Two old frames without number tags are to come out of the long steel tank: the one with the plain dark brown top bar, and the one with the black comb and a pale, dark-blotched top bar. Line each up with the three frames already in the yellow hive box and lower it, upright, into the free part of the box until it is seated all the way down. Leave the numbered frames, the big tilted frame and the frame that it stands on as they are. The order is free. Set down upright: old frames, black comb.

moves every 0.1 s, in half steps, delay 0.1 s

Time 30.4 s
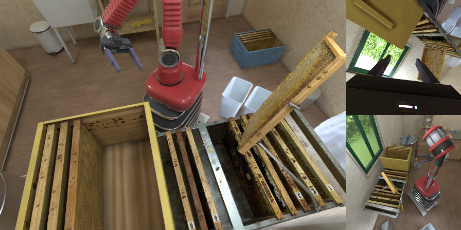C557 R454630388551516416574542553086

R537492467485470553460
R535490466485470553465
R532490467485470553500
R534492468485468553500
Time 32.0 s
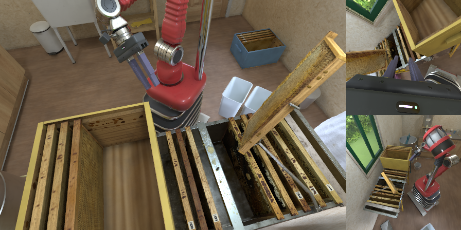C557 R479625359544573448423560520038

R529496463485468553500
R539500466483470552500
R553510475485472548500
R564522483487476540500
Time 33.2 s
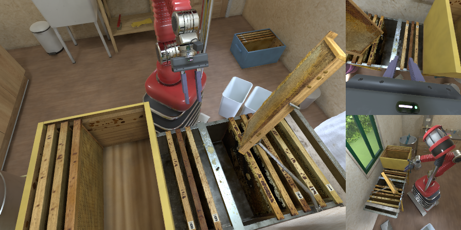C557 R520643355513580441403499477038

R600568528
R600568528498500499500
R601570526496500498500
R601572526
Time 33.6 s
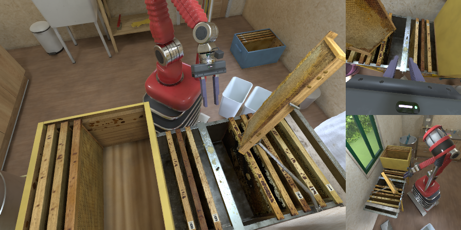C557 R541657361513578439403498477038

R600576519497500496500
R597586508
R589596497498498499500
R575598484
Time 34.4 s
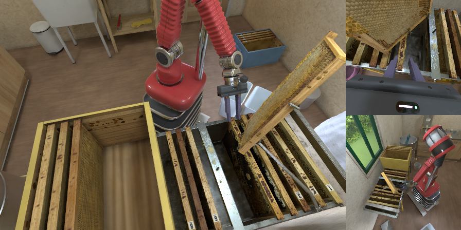C557 R572691362514577438403499476038

hold
hold
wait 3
R498496499
hold
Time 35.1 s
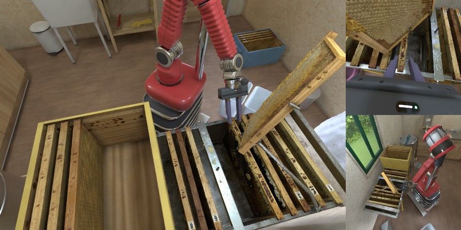C557 R573692361514577438403499476038

R498496499
hold
hold
hold
R505520489499500497500
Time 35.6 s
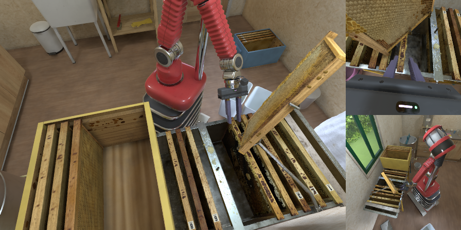C557 R572692361514577438403499477038

R512540477499498497500
R512552472
R508544475498498499500
R495534479498496499500
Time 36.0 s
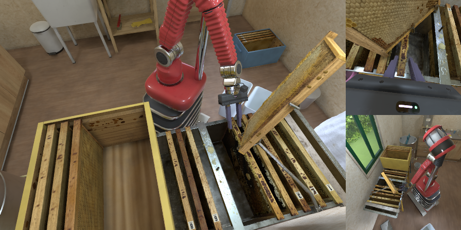C557 R574700356515577438403500476038

R480520481498494499500
R466508483500492500500
R456504485500490500500
R453500483500488500500
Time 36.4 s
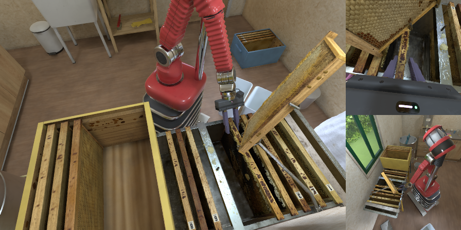C557 R570704353519577439404500471039

R456500485499488502500
R477498479499492502500
R500498473
R515498456496498500500
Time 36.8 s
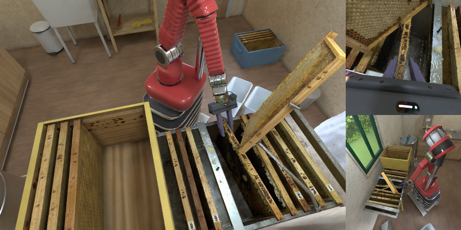C557 R565704349523577440406500465038

R521496444492500498500
R523498436490500497500
R527496433490500497500
R523496440493500496500
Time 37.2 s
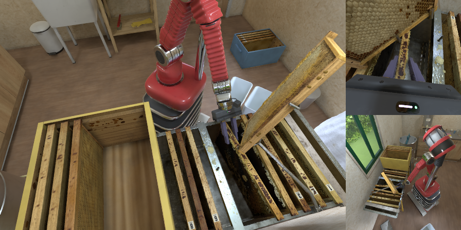C557 R570704337524573436406500465038

R518494455493500496500
R508494475
R504496491
hold
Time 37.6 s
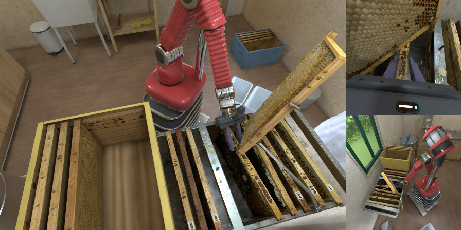C557 R572704330525571434406500465038

hold
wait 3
R501498503
hold
hold
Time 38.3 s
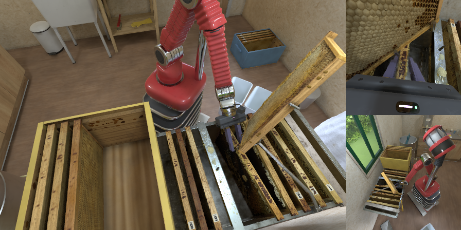C557 R572704331525571434406500465038

hold
R500498500500500500462
hold
hold
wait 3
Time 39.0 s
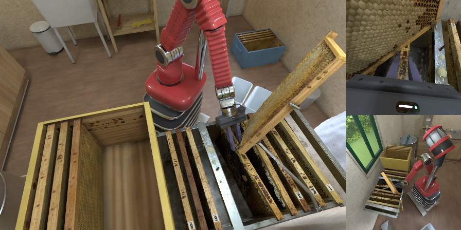C557 R572704331525571434406500465026

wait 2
R498498499500500500500
R491498500502504501500
R481498497502508501500
R467496495502514501500
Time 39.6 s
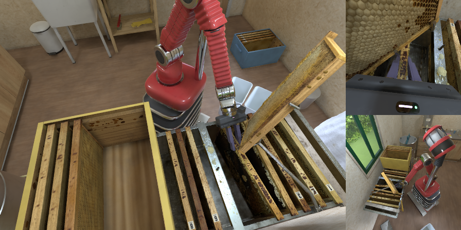C557 R572704331524571434406500466025

R450496493502520501500
R436496488499522502500
R433494487499524502500
R439494488499522502500
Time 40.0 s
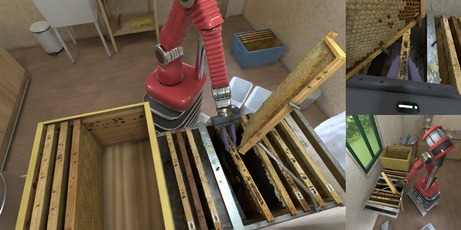C557 R564704329520572433404500471025

R459494493
R480492495497508501500
hold
R496492498
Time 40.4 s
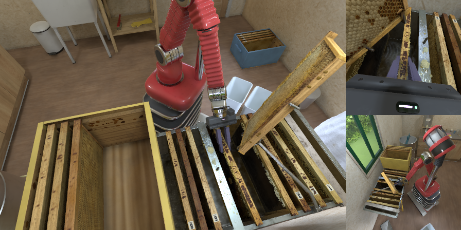C557 R558704328517572432403500475025

hold
hold
R496498500505506503500
R495504502512506504500
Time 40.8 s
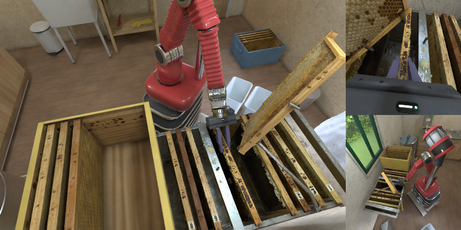C557 R558704328517572432403500476025

R495510506518506504500
R493516510523504507500
R490520511525504508500
R489524513523504507500
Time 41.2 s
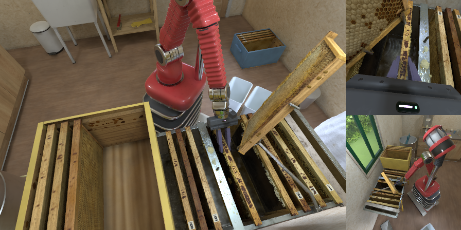C557 R558705329515579440403500476025

R490526515520504505500
R490528515519502507500
R489530517519502507500
R491532518519502507500
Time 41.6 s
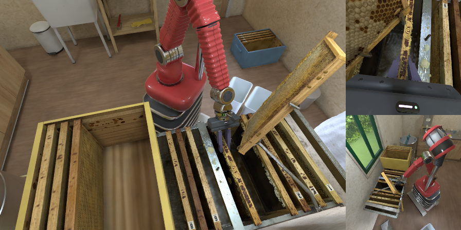C557 R558705329514584448403500476025

R489534517519502507500
R492538521521502506500
R494538521524500505500
R496538522527500504500
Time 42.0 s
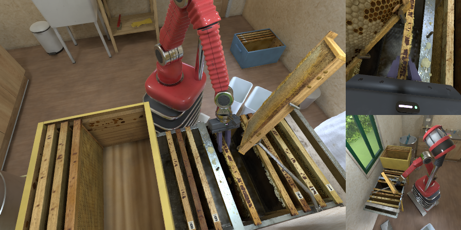C557 R558707330512588455403500476025

R497540523527500500500
R502536523524498492500
R507532521518498482500
R511528519515500479500
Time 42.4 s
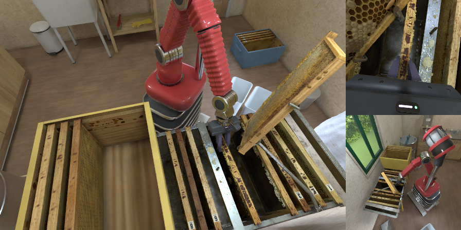C557 R558709331513593466403505476025

R512524517511500479500
R514520516511500474500
R517518515511500474500
R515512514511500474500
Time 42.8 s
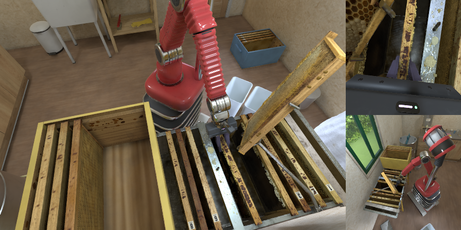C557 R559710332526592469405519477027

R515510514511498474500
R516506513513498470500
R516504513512500468500
R518502509511502465500
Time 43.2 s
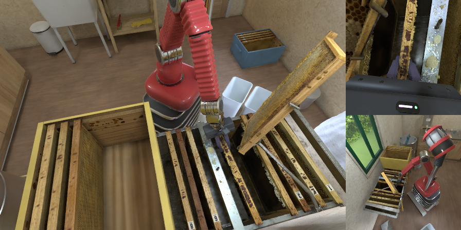C557 R560711332535589472407529477027

R521500495508502466500
R521498477504502469500
R521496453500504473500
R519496431496508476500
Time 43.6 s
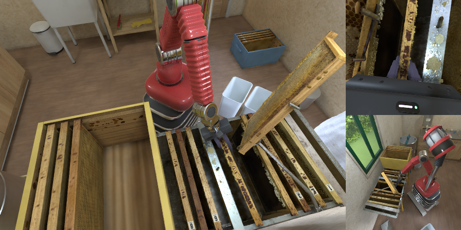C557 R562710331548584474412543478025

R516494423494510477500
R515492411493510479500
R512492417493510479500
R512492419496510476500
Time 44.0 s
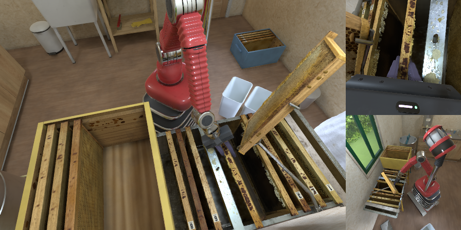C557 R565709321553578468415549480025

R510492422496510473500
R509492419496510473500
R506496429496508476500
R506496438498506477500
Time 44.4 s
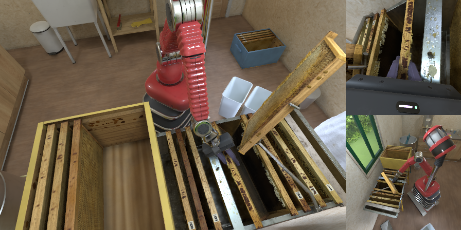C557 R567708309559571463420557482026

R505496453497506479500
hold
hold
hold
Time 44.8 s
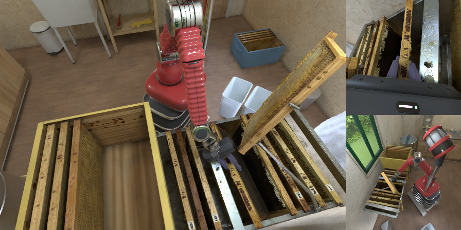C557 R567707305561568460422560482026

R497498492
R495496497502502487500
R489488499501502489500
R484478501
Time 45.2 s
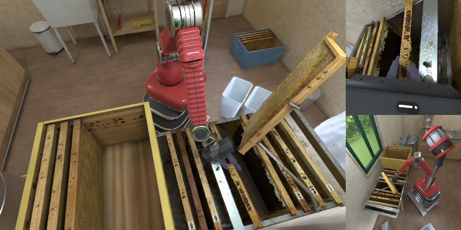C557 R567707305562568460422560482026

R480466499500500491500
R479454496
R475442492
R470434494498502490500
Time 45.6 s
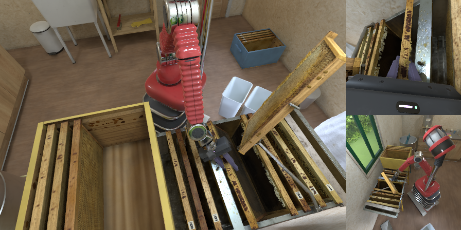C557 R563704304561568460422560483026

R463426493
R452406494
R443396489
R441394488
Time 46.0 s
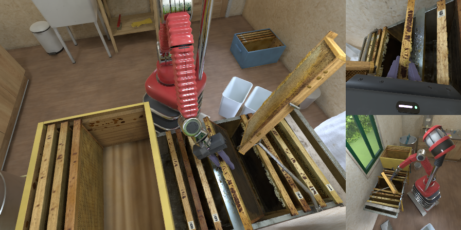C557 R554691303561569460421560483025

R444402488498500490500
R445400488
R448398488
R450394488
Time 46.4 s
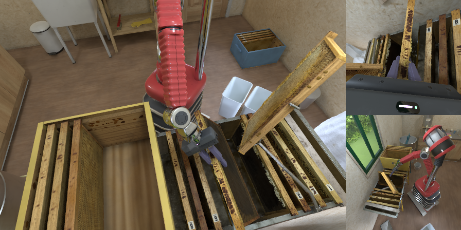C557 R543675300561569460421559483025

R452394489497502492500
R456390489
R461390489
R461388489496500491500
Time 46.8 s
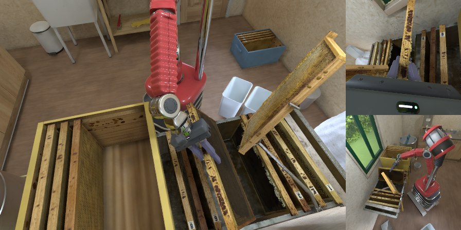C557 R533657298560570461421559483025

R462388492496500496500
R464388491494502499500
R469388491493502501500
R469386491492500507500
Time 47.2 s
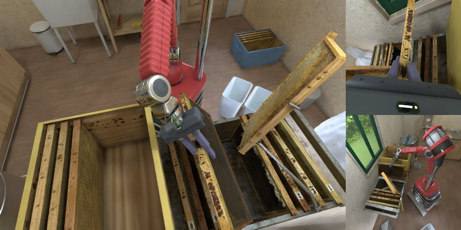C557 R525639296557572460418555483025

R470384492492500512500
R472382493489500517500
R477382493488500519500
R477384493489500521500
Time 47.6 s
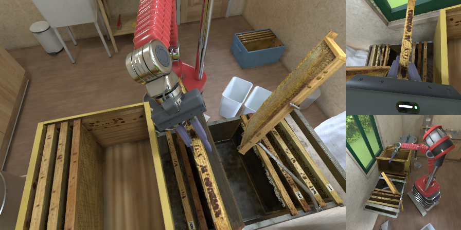C557 R519620295545579457411541481025

R477382493490500520500
R475382492487498521500
R473382491487498521500
R470386492488498523500
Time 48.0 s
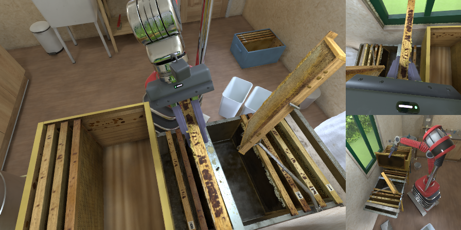C557 R513600293528584454404521479025

R456390489489500521500
R443402485487498521500
R425420480488500514500
R414440479490500511500
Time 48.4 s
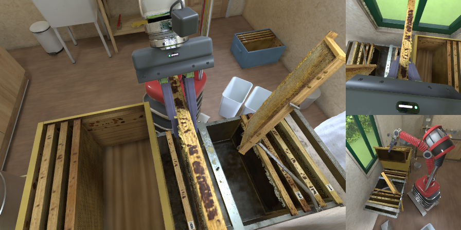C557 R504583291515586451403504478025

R403462479
R403478479
R402486480
R402486482
